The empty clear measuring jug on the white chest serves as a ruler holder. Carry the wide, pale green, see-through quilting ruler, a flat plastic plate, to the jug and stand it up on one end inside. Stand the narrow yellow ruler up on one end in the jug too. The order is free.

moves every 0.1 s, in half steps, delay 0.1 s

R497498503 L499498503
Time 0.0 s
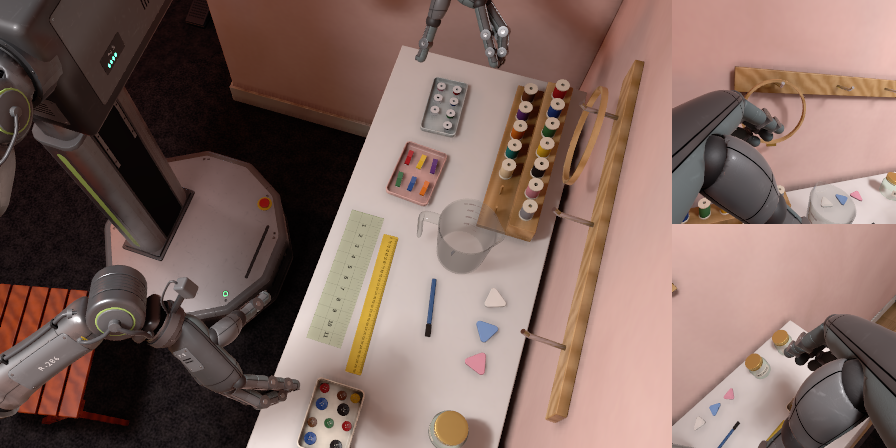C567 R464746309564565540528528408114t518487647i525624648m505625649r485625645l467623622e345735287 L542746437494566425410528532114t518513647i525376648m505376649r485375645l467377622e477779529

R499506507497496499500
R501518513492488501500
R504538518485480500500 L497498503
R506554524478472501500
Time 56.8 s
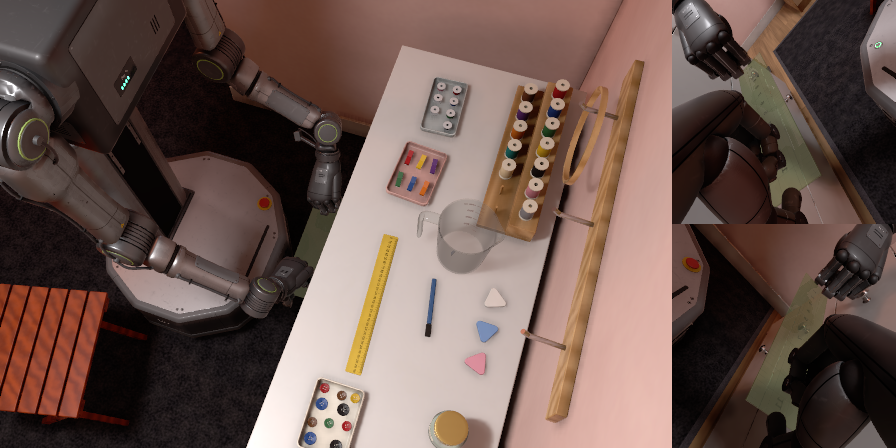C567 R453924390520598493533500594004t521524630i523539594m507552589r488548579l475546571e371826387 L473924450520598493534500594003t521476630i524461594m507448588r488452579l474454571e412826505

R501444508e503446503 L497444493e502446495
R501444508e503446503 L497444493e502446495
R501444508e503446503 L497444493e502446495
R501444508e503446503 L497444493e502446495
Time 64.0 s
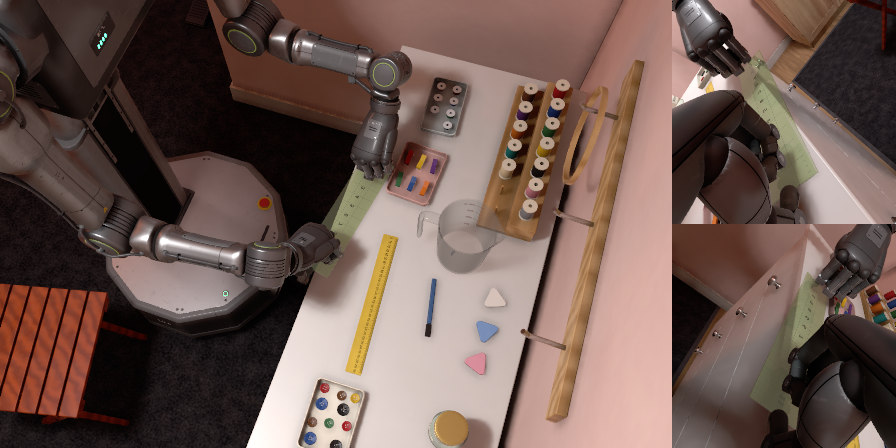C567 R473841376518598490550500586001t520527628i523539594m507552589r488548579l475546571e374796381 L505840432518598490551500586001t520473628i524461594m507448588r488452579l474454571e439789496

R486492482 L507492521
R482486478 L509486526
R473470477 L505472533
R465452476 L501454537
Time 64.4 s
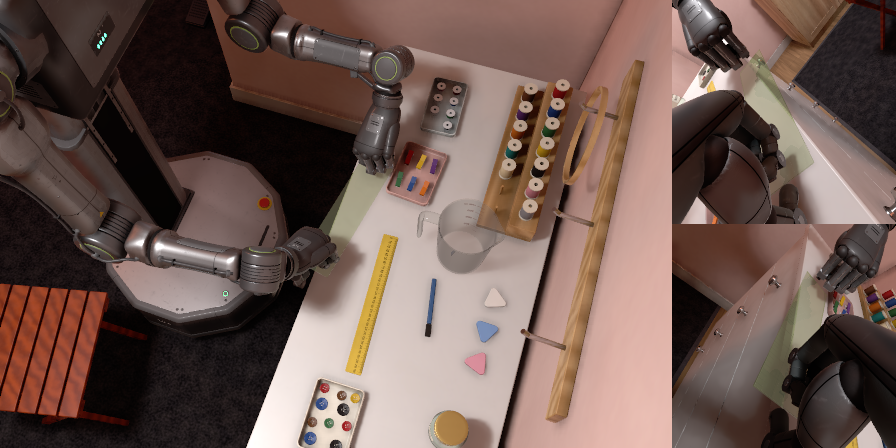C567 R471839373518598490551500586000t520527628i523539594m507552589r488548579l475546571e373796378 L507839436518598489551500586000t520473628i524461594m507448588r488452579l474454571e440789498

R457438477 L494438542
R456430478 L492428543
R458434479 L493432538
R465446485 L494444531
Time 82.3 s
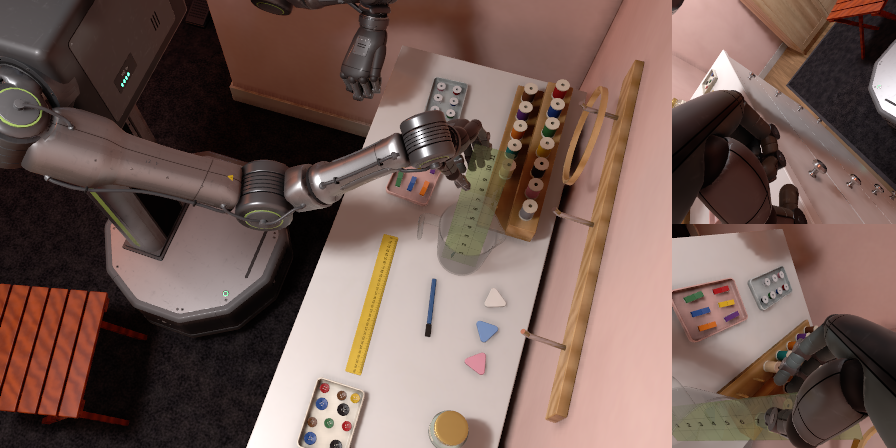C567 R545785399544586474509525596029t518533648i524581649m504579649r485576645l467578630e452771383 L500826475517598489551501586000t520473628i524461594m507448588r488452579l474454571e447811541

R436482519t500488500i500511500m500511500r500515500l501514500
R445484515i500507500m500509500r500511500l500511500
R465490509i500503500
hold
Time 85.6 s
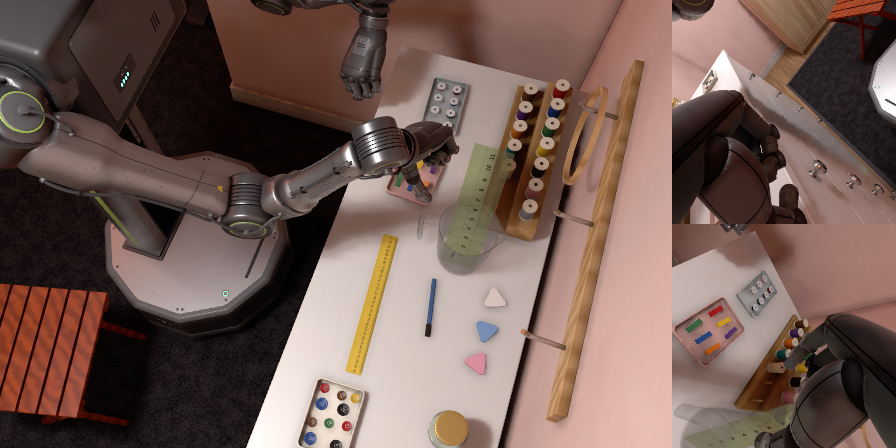C567 R530783396538589476533512594050t518511647i518606649m507552588r488547579l474546571e443784384 L500826475517598489551501586000t520473628i524461594m507448588r488452579l474454571e447811541

R479512457521540504500t501510483i500489490
R478514455522540506500t500504490i500490485
R477516453520540506500t501503494i502491484
R477516453520540506500t500505497i500500505r500501499
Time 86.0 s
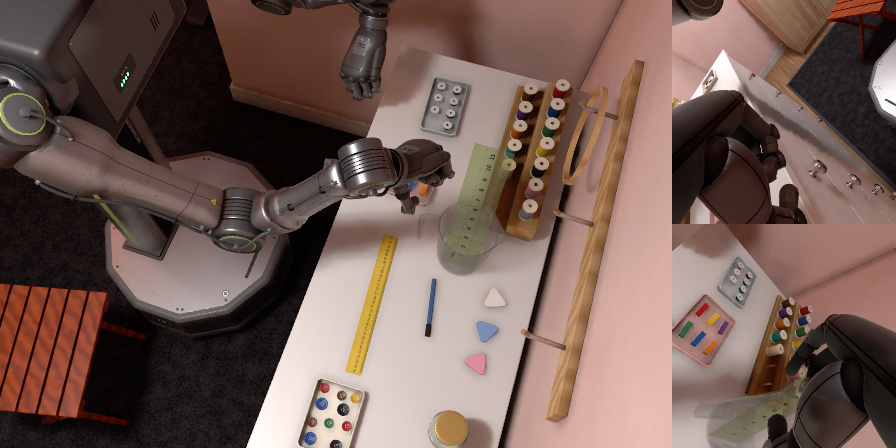C567 R527785389530593479554501584032t519522630i518592637m507552588r488547579l474546571e439788378 L500826475517598489551501586000t520473628i524461594m507448588r488452579l474454571e447811541

R476520454520540506500t500500499i499505507r500501500
R476522454520540506500t500499500i501498495
R476526454521540508500t500502502i501492493m500500499r500500499l500500499
R475528457521540508500t501511500i502485493m500500496r500500496l501501497
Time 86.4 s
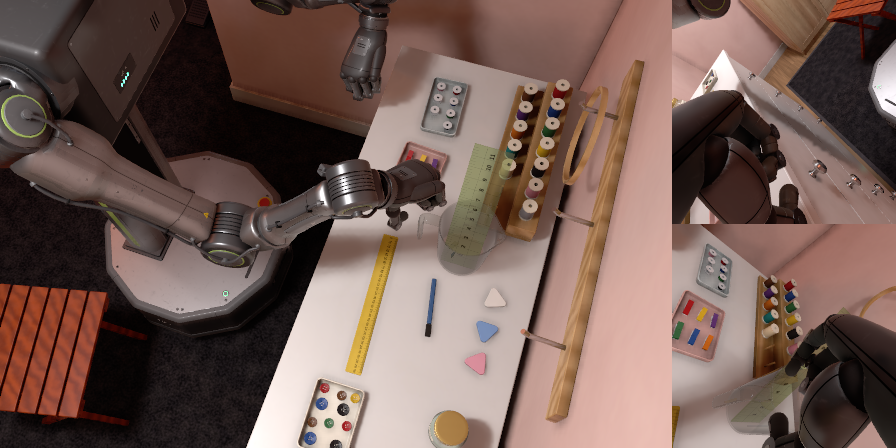C567 R523789382522596485572494569029t519523628i519589635m507552588r488548579l474546571e434793373 L500826475517598489551501586000t520473628i524461594m507448588r488452579l474454571e447811541

R474532459521540508500t501517495i502484495
R475536463521540508500t501513495i502488495m500500496r500500496l501501497
R474542465523540508500t500493500i499507498m500500503r500500503l500500502
R476548469523540508500t499485503i498514500m500500503r500500502l500500502
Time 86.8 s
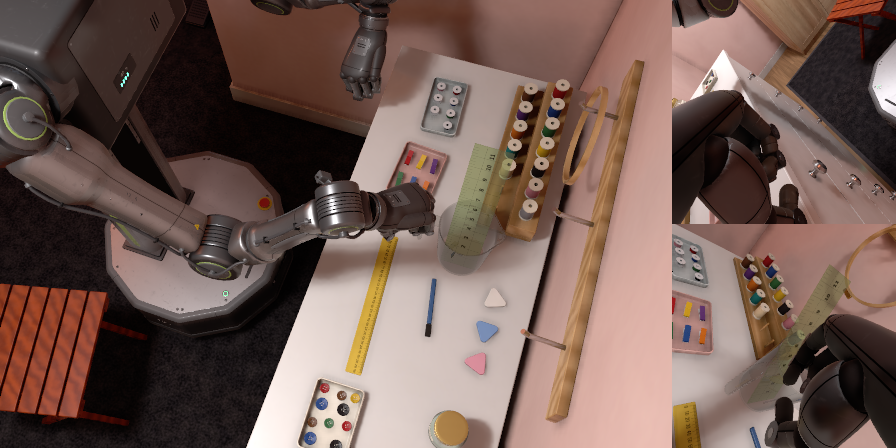C567 R518795376514599493587491549006t520539625i521573629m507552584r488548575l475547567e428797368 L500826475517598489551501586000t520473628i524461594m507448588r488452579l474454571e447811541

R475554472523538508500
R476556475523538508500m500500502r500500502l500499502
R476560480523538508500
R477564482523538508500r500500501
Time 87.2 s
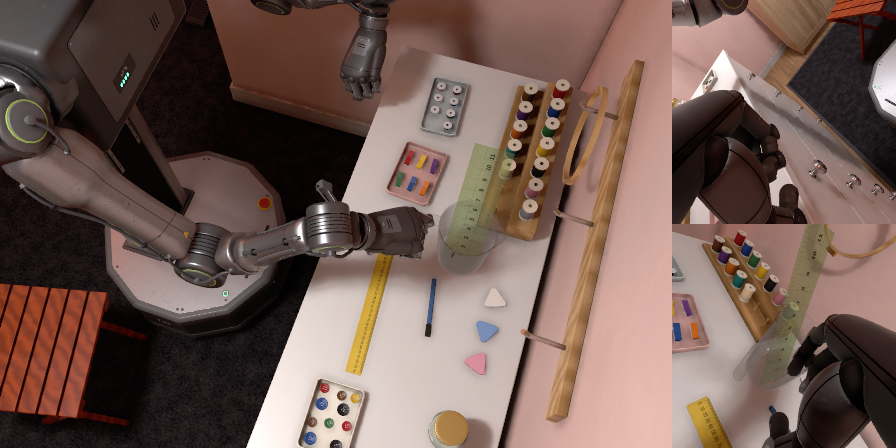C567 R515804371509599504596490526028t519524628i519588629m507552588r488548578l475547570e420803367 L500826475517598489551501586000t520473628i524461594m507448588r488452579l474454571e447811541

R478568484523538508500
R478570485523540508500
R478570485523538508500
R477572486525538507500
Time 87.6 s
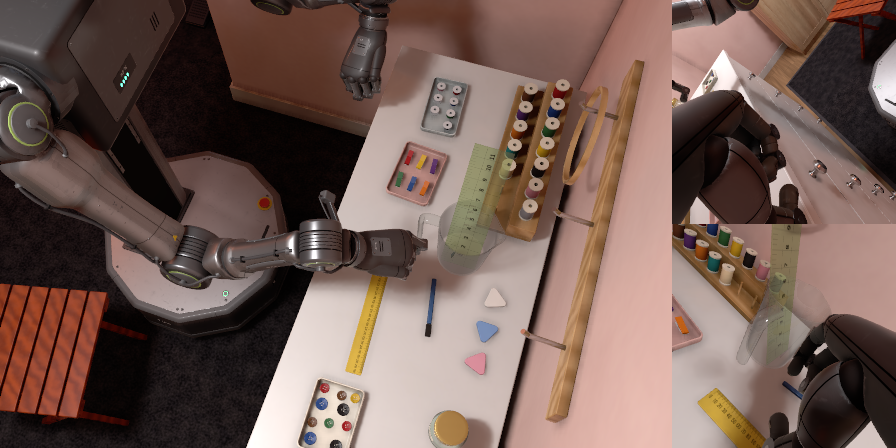C567 R511816369507598516600493502028t519524628i519588629m507552589r488548579l474546571e411808368 L500826475517598489551501586000t520473628i524461594m507448588r488452579l474454571e447811541

R477568486525536507500
R477564486522536506500
R480552489519530505500
R482542493514524503500
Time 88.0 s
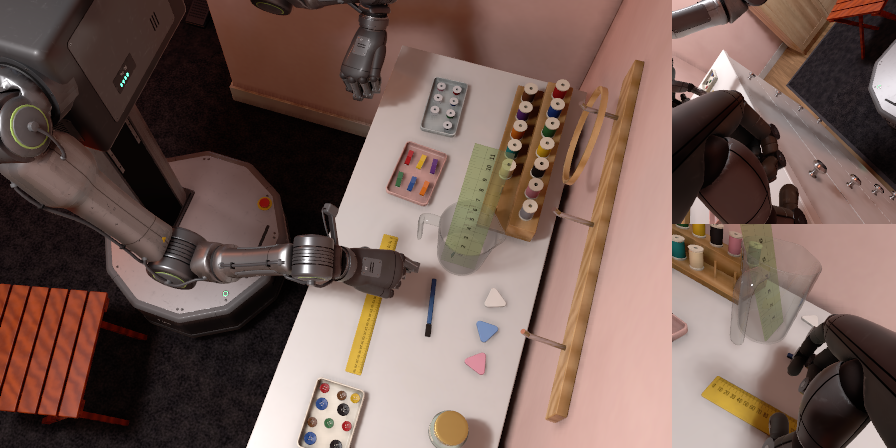C567 R508827368508596528598498480028t519524628i519588629m507552589r488548579l474546571e403813369 L500826475517598489551501586000t520473628i524461594m507448588r488452579l474454571e447811541

R488524497510514502500
R492512497
hold
hold
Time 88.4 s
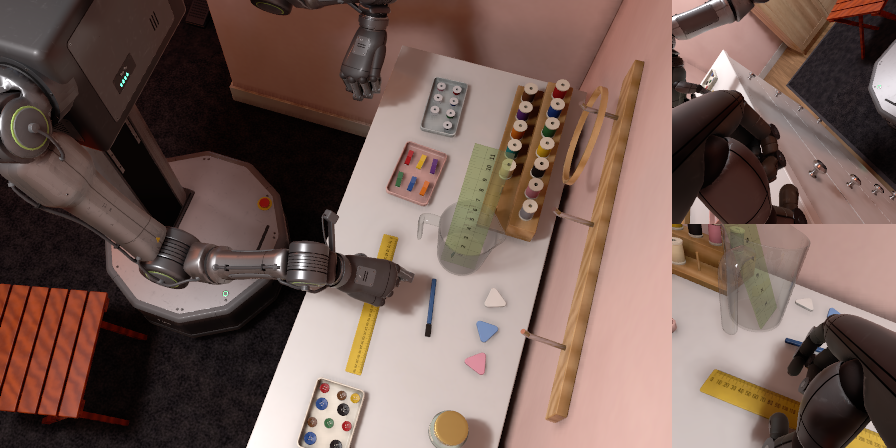C567 R506832367509594533596501472028t519524628i519588629m507552589r488548579l474546571e399815370 L500826475517598489551501586000t520473628i524461594m507448588r488452579l474454571e447811541

hold
R500514504499500498500
R501532508
R500542511
R500538509
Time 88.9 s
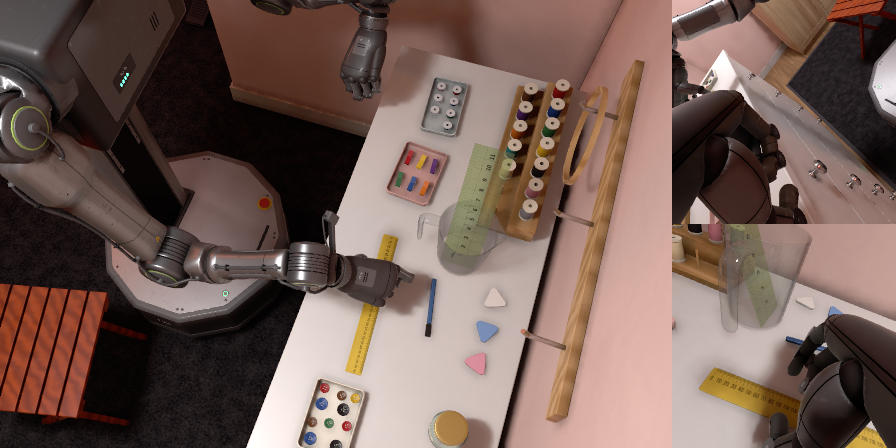C567 R506834368509594533596500472028t519524628i519588629m507552589r488548579l474546571e398815371 L500826475517598489551501586000t520473628i524461594m507448588r488452579l474454571e447811541

R500534504
R498530501
R498520501
hold
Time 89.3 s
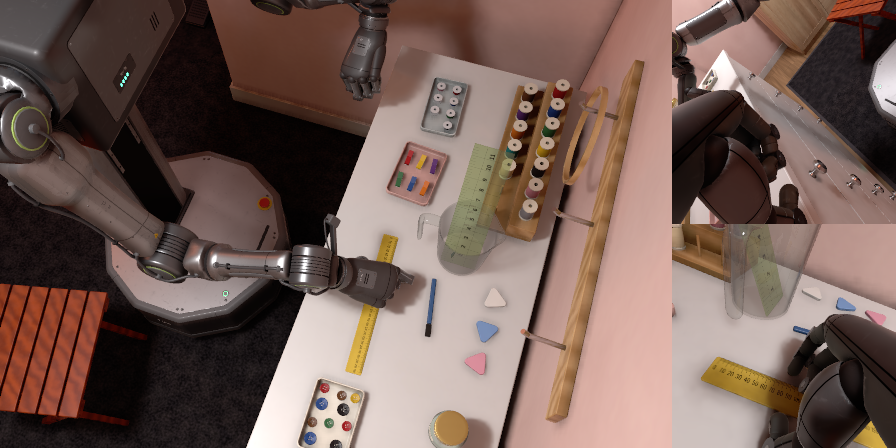C567 R507841369510594533596500472028t519524628i519588629m507552589r488548579l474546571e397816374 L500826475517598489551501586000t520473628i524461594m507448588r488452579l474454571e447811541

hold
hold
Rt500503501i500497501
Rt501505501i501496501
Ri501495500
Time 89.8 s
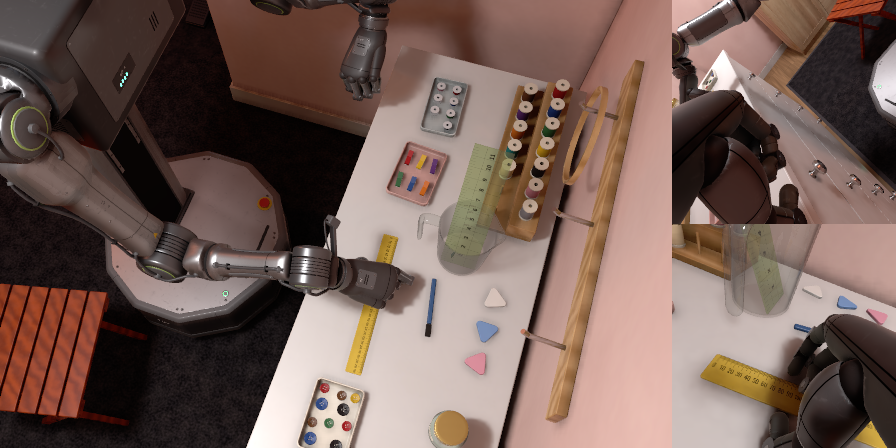C567 R506841369510594533596500472028t519524628i519587629m507552589r488548579l474546571e397816374 L500826475517598489551501586000t520473628i524461594m507448588r488452579l474454571e447811541

Rt501504500i501495500
Rt500503500i500495500
Ri500495500
Rt499503501i500496501
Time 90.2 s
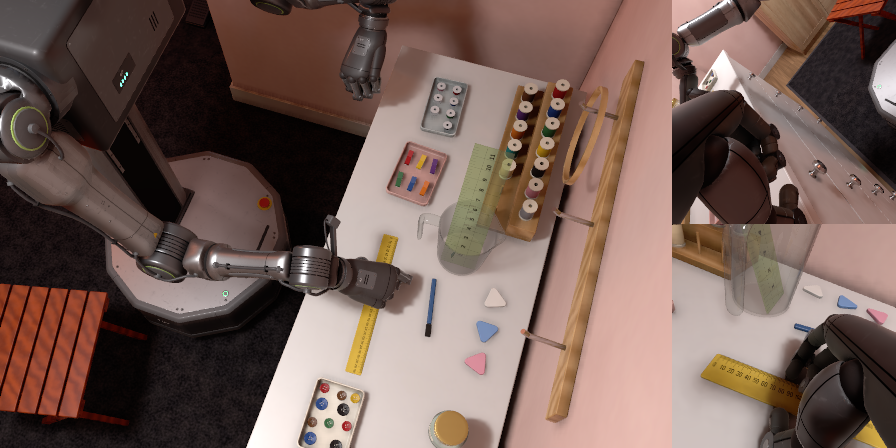C567 R506841369509594533596500472020t521528628i521581629m507552589r488548579l474546571e397816374 L500826475517598489551501586000t520473628i524461594m507448588r488452579l474454571e447811541

Rt500503501i501496501
Rt500504500i501495500
Rt500504500i500495500
Rt499503499i500497498m500500499
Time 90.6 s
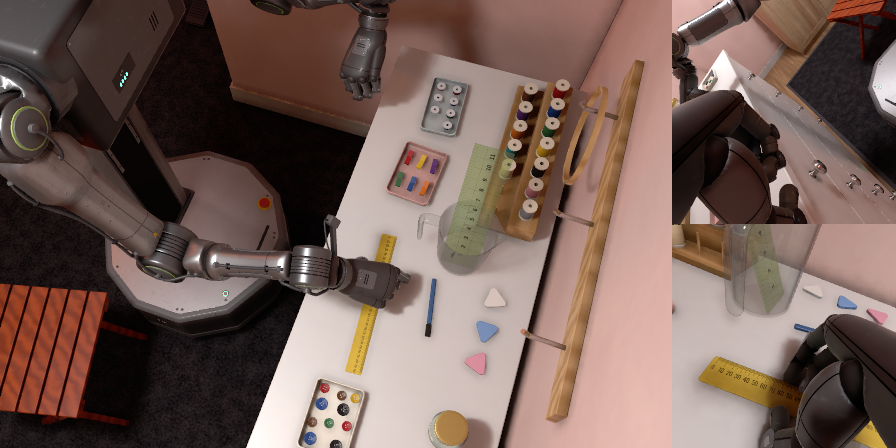C567 R507841369510594533596500472016t521530628i521577630m507552589r488548579l474546571e397816374 L500826475517598489551501586000t520473628i524461594m507448588r488452579l474454571e447811541

Rt500510496i501490495m500500497r500500497l501501497
Rt501517493i503483491m500500496r500500496
Rt501519492i504481490m500500496l501501497
R499500498i504480490m500500496r500500496l501500497
R499492498m500500496
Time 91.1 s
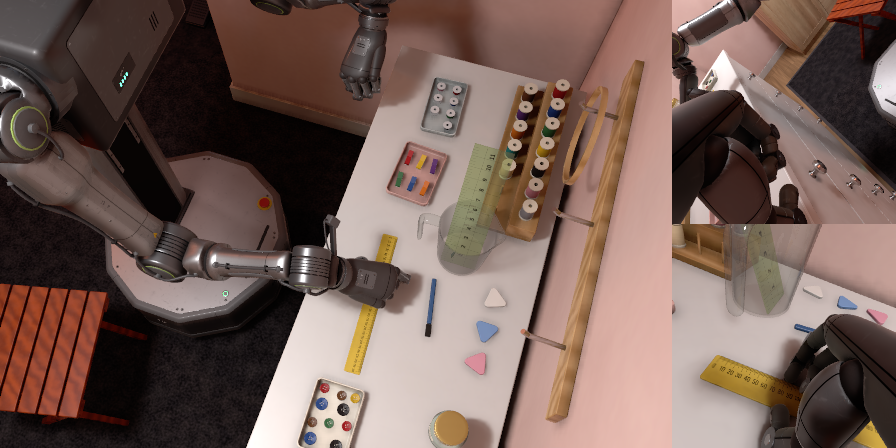C567 R506841369510594533596500472015t521531628i521578630m508552585r488548575l475547568e397816374 L500826475517598489551501586000t520473628i524461594m507448588r488452579l474454571e447811541

R499478498m500500496r500500497l500500497
R497464499m500500496r500501497l500500497
R498450501t500515493i502484492m500500496r500501497
R498442501t500511495i501488495m500500496r500501497l500501497
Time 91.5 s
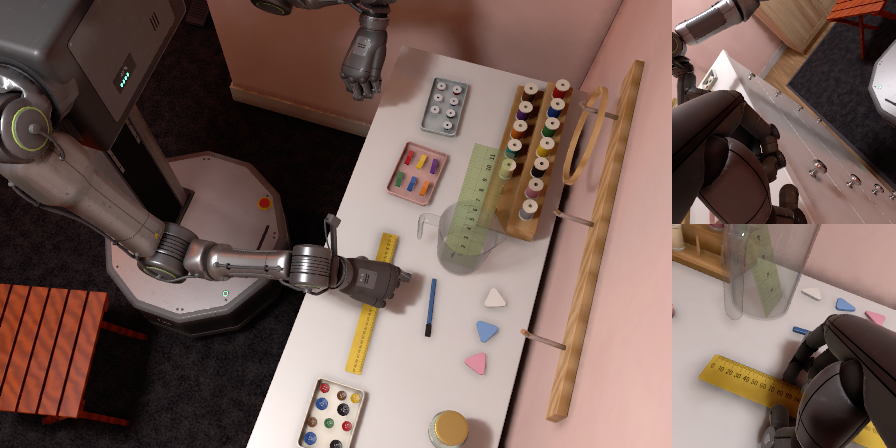C567 R507839369510594533596500472015t521531629i522577630m508552580r489548572l475547565e397816373 L500826475517598489551501586000t520473628i524461594m507448588r488452579l474454571e447811541

R502432504504500498500t500509496i501490496m500500497r499501497
R503426507509500496500m500501498l500501498
R509412511517498493500r499501498l500501499
R516398517524498490500
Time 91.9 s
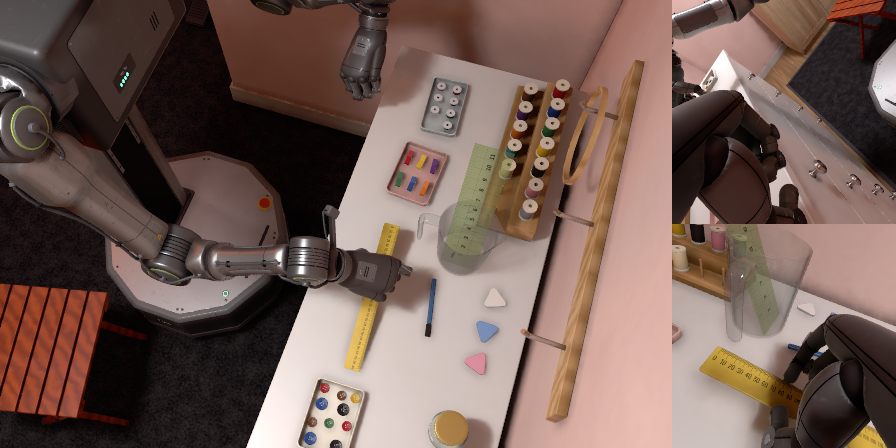C567 R507828369511593534596499472015t521531629i521577630m508552575r488549568l474548562e400815371 L500826475517598489551501586000t520473628i524461594m507448588r488452579l474454571e447811541

R522386521528496488500t500510495i502489495m500501499r500502499l500501499
R532380523529496487500t500509496i502490496
R540382522529496487500t500511495i502488495m500501500
R549384522531498486500t500510495i502489495r500501499
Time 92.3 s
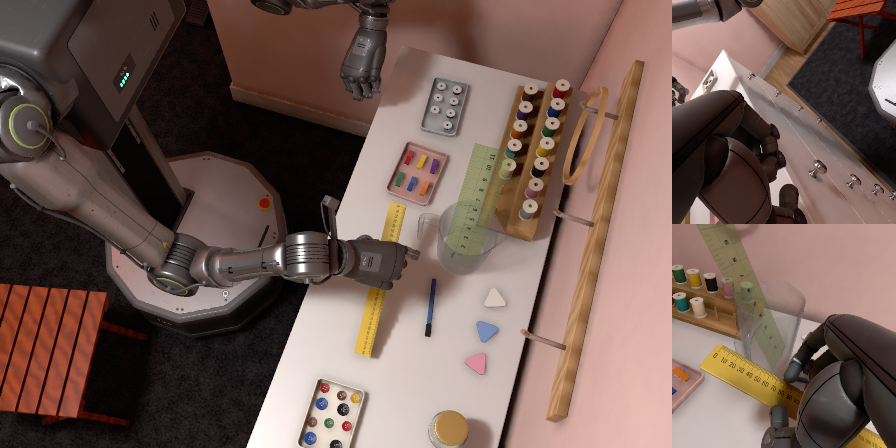C567 R511810373516587547596497473016t521531629i521577630m508553574r488551567l474550560e406810364 L500826475517598489551501586000t520473628i524461594m507448588r488452579l474454571e447811541

R555386522532498488500t500509495i502490495
R559390525534498487500
R563392525534500487500
R563394525534500487500t500510495i502489495
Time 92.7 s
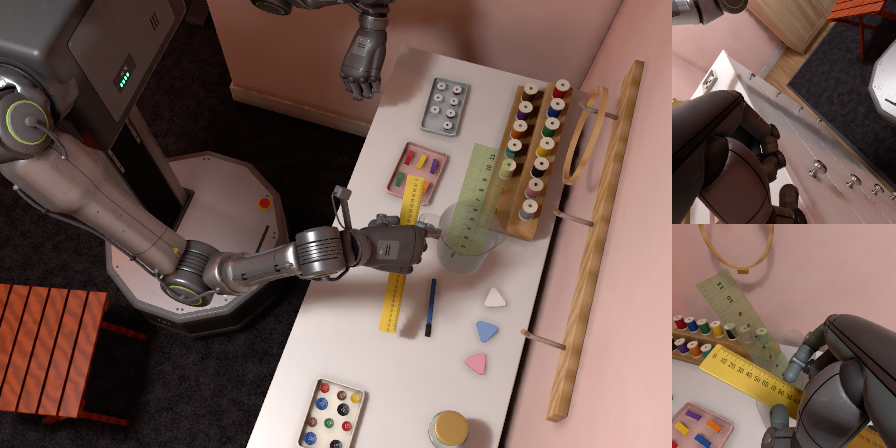C567 R521791378521575562596495474016t521531629i521577630m508554575r488551566l474550560e415803357 L500826475517598489551501586000t520473628i524461594m507448588r488452579l474454571e447811541

R563392525532500488500t500512495i502487494
R561390524530500489500t499509495i501489495
R560388522531500491500t500512495i502487494
R557388521530500494500t500510495i501489495m500500499
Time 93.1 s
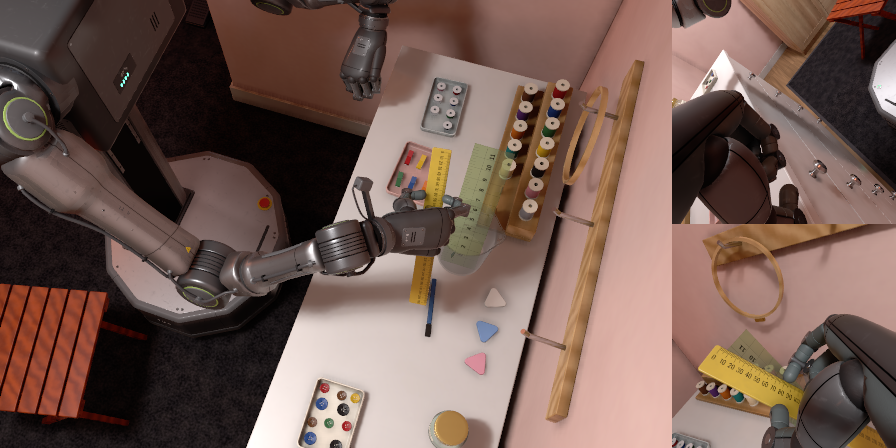C567 R532772383525561575596494473016t521531629i521577630m508554575r488551566l474550560e425794354 L500826475517598489551501586000t520473628i524461594m507448588r488452579l474454571e447811541

R559392520532500493500t500512494i502487494
R562398523536500493500t500510495i501489495
R563420525539502494500t500512494i502487494
R559450526540502496500t501514494i503485493
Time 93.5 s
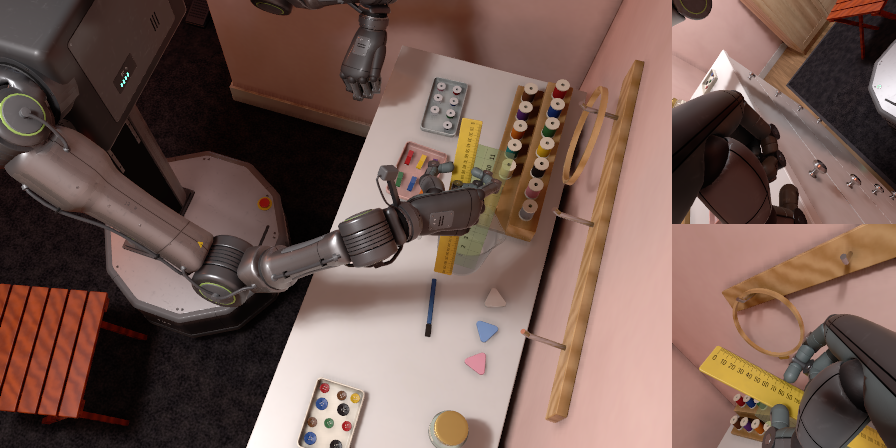C567 R543753387526545585596495473016t520531629i521577630m508554574r488551566l474550560e435784352 L500826475517598489551501586000t520473628i524461594m507448588r488452579l474454571e447811541

R549480522538504497500t501515493i503483492m500500501
R536500517531504495500t501517492i504481491
R522506510521504498500t501519490i504480489
hold
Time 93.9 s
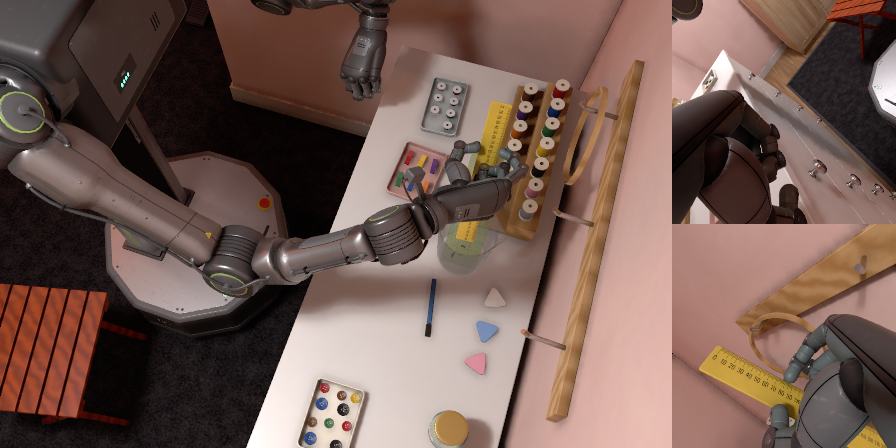C567 R553746391528525593596500471016t521531629i521577631m508554575r488551566l474550560e440780355 L500826475517598489551501586000t520473628i524461594m507448588r488452579l474454571e447811541

R501502502t501515493i501484492m500500499
Rt501510495i500488494l500501499
Rt501508496i500490495l500501500
hold
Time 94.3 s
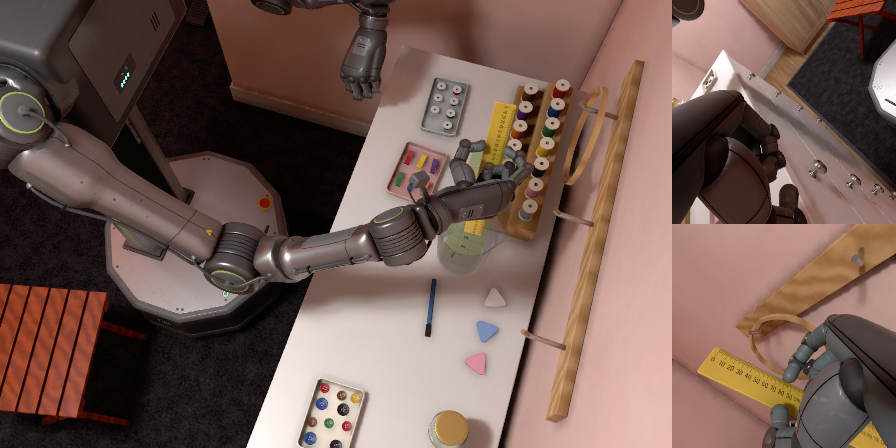C567 R554747392529520593595500470016t520532629i521577631m508554574r488551566l474550560e440781357 L500826475517598489551501586000t520473628i524461594m507448588r488452579l474454571e447811541

R497502499l501500501
R497518499498500501500
R496540500497502503500
R496566500497502503500
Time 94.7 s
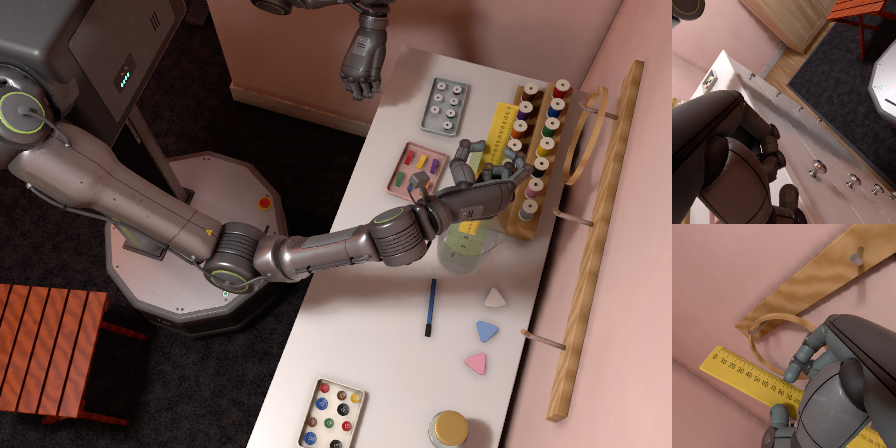C567 R554748392529521593595500470016t521531629i521577631m508554574r488552566l474550560e439781357 L500826475517598489551501586000t520473628i524461594m507448588r488452579l474454571e447811541

R496584500495502504500
R497594499
R497598499496500502500
R497596499496500502500
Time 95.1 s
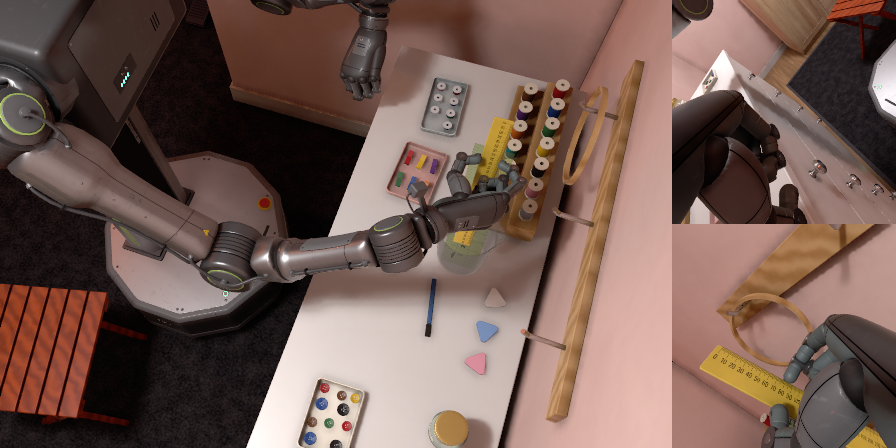C567 R554761392529524593595502469016t521531629i521577631m508554574r488552566l474550560e436786359 L500826475517598489551501586000t520473628i524461594m507448588r488452579l474454571e447811541

R496594500496500502500t499511495i502488494m500500501l500499500
R496580500t500513494i503486493
R496564500496500502500t500515493i503484492
R497548499t501516492i503482491
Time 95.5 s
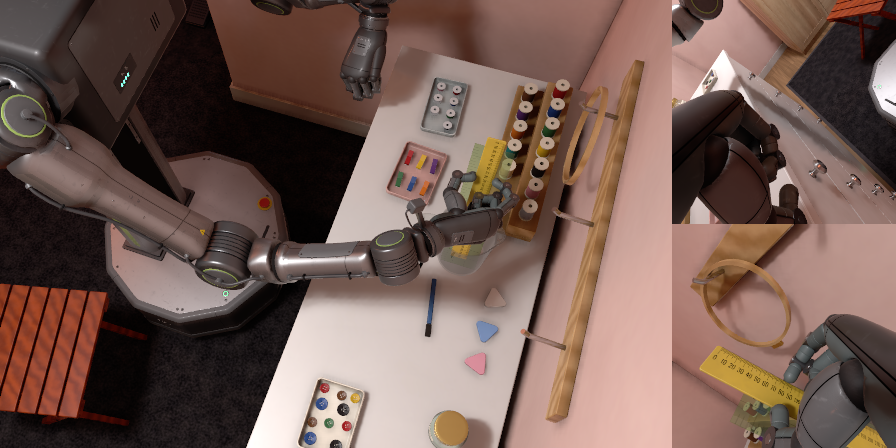C567 R554777392529525592595502469016t520532629i521577631m508554574r488552566l473550560e433791362 L500826475517598489551501586000t520473628i524461594m507448588r488452579l474454571e447811541

R498540501496500502500t501518491i503481490
R498538501496500502500t501514493i503484492m500500499
R496534500496500502500t500509495i502489495l501501499
R496522500l501501500
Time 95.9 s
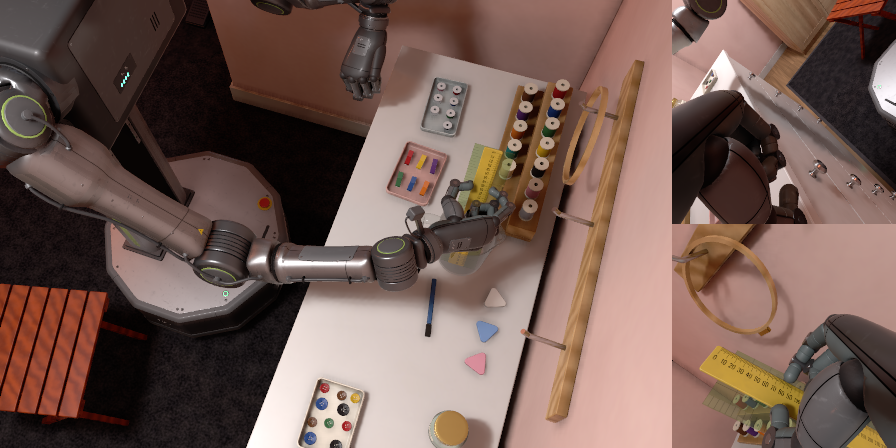C567 R554786392529527592595502470016t521532629i520577631m508554575r488551566l473550560e431792363 L500826475517598489551501586000t520473628i524461594m507448588r488452579l474454571e447811541

hold
R497500499t500508496
hold
hold
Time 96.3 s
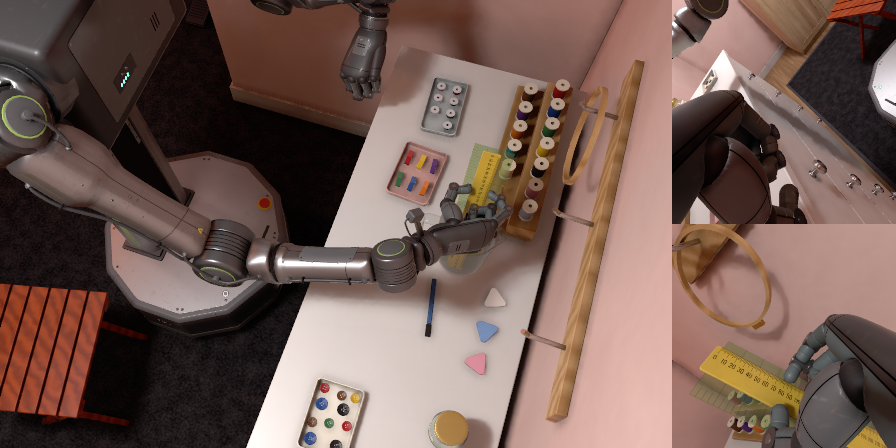C567 R554789392529528592595502469016t521532629i520577631m508554574r488552566l474550560e431793364 L500826475517598489551501586000t520473628i524461594m507448588r488452579l474454571e447811541

hold
Rt500504498i501494498
Rt499500500i500499500
Rt500499500i500501500
hold
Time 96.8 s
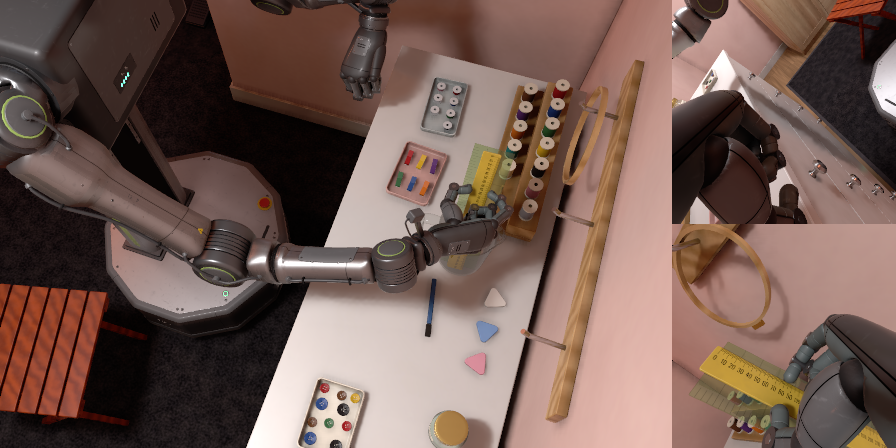C567 R554789392529528592595502469016t520531629i520577631m508554574r488552566l474550560e431793364 L500826475517598489551501586000t520473628i524461594m507448588r488452579l474454571e447811541

Rt500498500i500502500
Rt499496499i499505499m500499505r500498504l501498504
Rt499494499i499508499m500497509l500499504
Rt499493500i499508499m500498509r500497508l500499505
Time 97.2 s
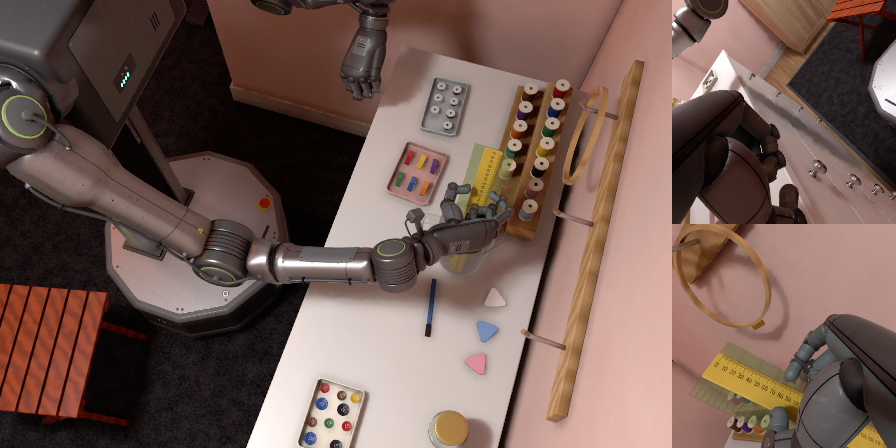C567 R554789392529528592595502469021t520528628i520581630m508553576r488550568l474549562e431793364 L500826475517598489551501586000t520473628i524461594m507448588r488452579l474454571e447811541

Rt500496500m500499508r500500505l501497504
Rt500499500m500501506r500499503l501497504
R493494490r500500502l501498503
R487484471r500500502
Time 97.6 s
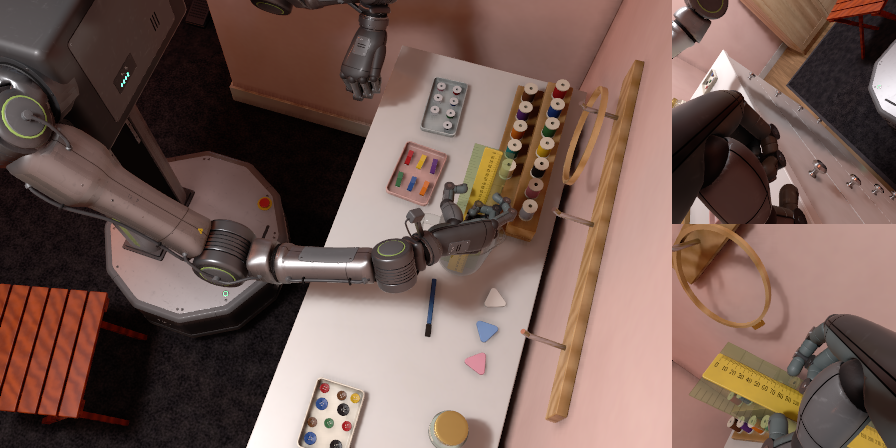C567 R554789392529528592595502469028t519523628i519588630m508552587r488549574l475546567e431793364 L500826475517598489551501586000t520473628i524461594m507448588r488452579l474454571e447811541

R479472452499500498500m500500501r500500502l500500502
R469462444497498497500r500500502l500500502
R449460452492492497500r500500502
R423462468486484497500r500500502
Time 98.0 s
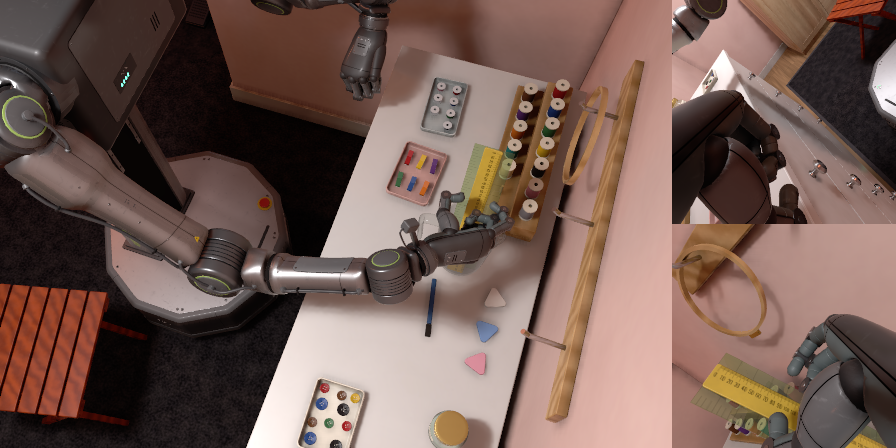C567 R551785385529529591595501470028t520524628i519588630m508552588r488549577l474546570e429793359 L500826475517598489551501586000t520473628i524461594m507448588r488452579l474454571e447811541

R396468486481478495500r500499501
R376476501476474495500r500499501
R369484509476472495500
R370490513475472498500
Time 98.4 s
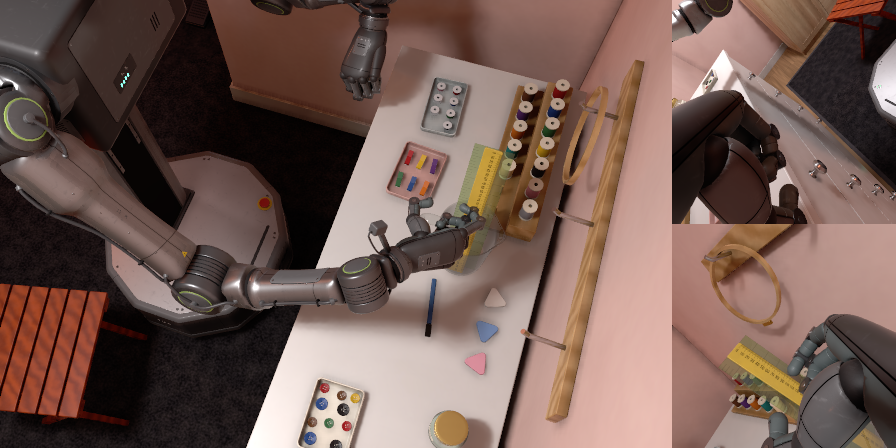C567 R534780382519539590598496481028t520524628i519588630m508552588r488548578l474546570e422796352 L500826475517598489551501586000t520473628i524461594m507448588r488452579l474454571e447811541

R386492513478476499500
R409494511482480499500
R438494507489486500500
R465496504
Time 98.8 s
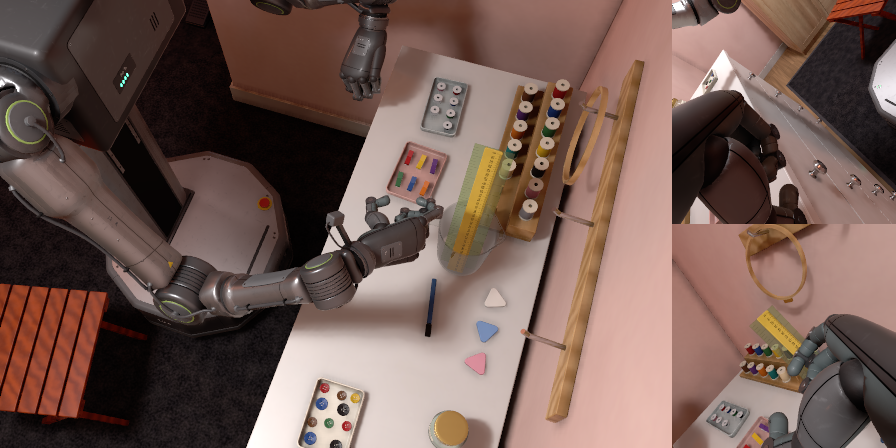C567 R515779384509550586600493493028t520524628i519588630m508552588r488548579l474546570e413800348 L500826475517598489551501586000t520473628i524461594m507448588r488452579l474454571e447811541

R484498503498494501500
R494498502
hold
hold
